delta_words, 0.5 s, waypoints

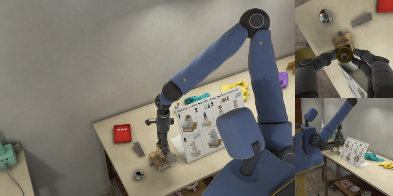R 55 1164 1051, 1 100 0, -5 0 100, 47, tips 0 -35 175, 15 35 178, -15 35 178. Camera 1316, -1 64 77, 100 2 0

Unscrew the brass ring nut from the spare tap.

R left 2 away 1 cw 55 open 7t500497501i500502500m500503500
